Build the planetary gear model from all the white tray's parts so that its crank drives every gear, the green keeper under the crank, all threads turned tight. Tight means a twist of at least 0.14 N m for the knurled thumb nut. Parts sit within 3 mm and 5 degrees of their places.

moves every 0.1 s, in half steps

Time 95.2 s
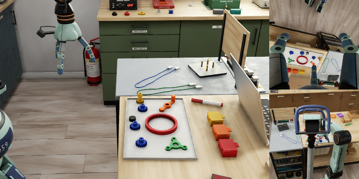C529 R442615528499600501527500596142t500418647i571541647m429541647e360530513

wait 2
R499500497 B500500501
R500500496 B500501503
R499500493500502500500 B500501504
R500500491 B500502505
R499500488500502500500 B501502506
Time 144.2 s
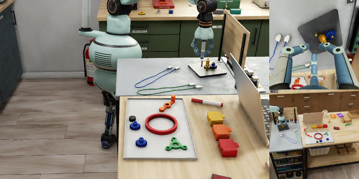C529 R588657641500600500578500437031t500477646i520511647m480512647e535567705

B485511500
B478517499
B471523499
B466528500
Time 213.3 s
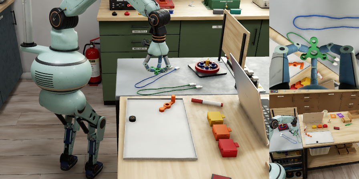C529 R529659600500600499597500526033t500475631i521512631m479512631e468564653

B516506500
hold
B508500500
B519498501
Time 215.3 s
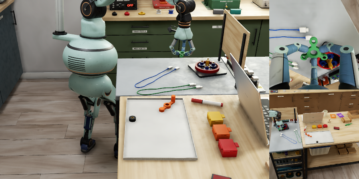C529 R564659648500600500596500526033t500475631i521512631m479512632e505564702

B526468500
B524470500
B520474500
B515480499
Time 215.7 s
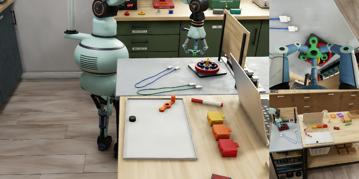C529 R583659653500600500596500526033t500475631i521512631m479512632e521564707

B510487499
hold
hold
hold
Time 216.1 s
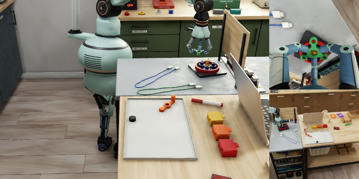C529 R586659654500600500596500526033t500475631i521512631m479512632e525564707

hold
hold
hold
hold
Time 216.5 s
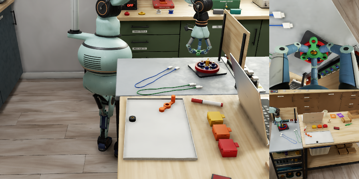C529 R586659654500600500596500526033t500475631i521512631m479512632e525564707

hold
R513500487i491495495m509494495
R530502470
R543504459
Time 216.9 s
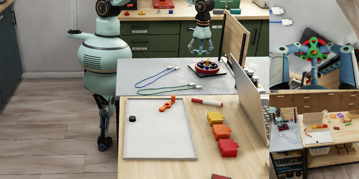C529 R589659651500600500596500526033t500475631i521512631m479512632e527568705

R549504455
R541502462
R529502474
R513502487
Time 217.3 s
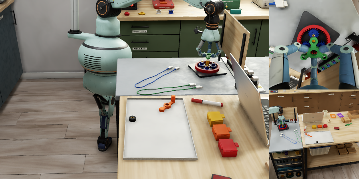C529 R597660643500600500596500526033t500475631i521512631m479512632e532582698

R504500496500502500500
hold
R500500500
hold
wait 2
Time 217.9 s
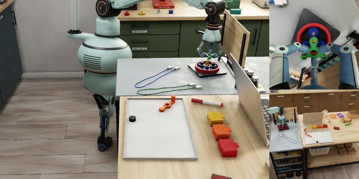C529 R598660642500600500597500526033t500475631i521512631m479512632e533583697

R496506503498500499500
R491512504496500498500
R493518505
R496520503
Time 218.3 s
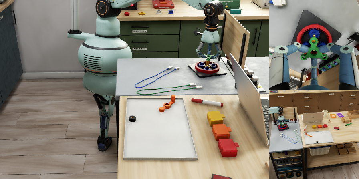C529 R597662643501600498597500525033t500475631i521512631m479512632e532580699

R500520500
R500516500
R500512500
R500512500
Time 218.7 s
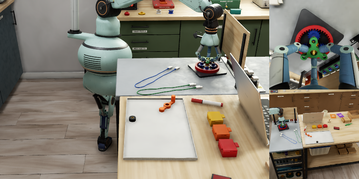C529 R597666643501600498597500525033t500475631i521512631m479512632e532581698

R500514500
R500514500
R500512500
R500510500
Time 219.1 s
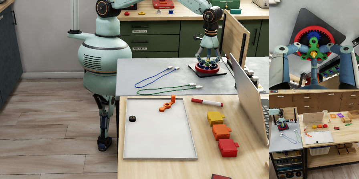C529 R597668643501600499597500525033t500475631i521512631m479512632e533582698

R500510500
R500510500
R500506500
hold
